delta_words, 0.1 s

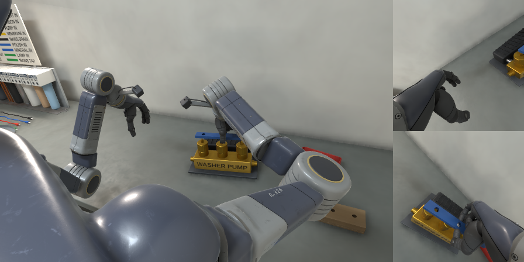R 45 455 699, 0 100 0, 25 0 97, 10, tips 18 29 106, 18 64 107, 6 45 63, -10 43 56, -22 42 51. L -244 417 768, 0 100 0, -31 0 -95, 70, tips 15 -4 124, 23 -89 125, 7 -89 125, -10 -40 66, -21 -39 60. Base. Camera 594, -6 51 86, 99 11 0

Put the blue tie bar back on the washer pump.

R left 9 down 8 away 17 tipaway 0 close 10t500509496i502489495m500500500r500500500l500500500 L right 0 tipaway 0 open 1t500500500i500500500m500500500r500500500l500500499 B500500500
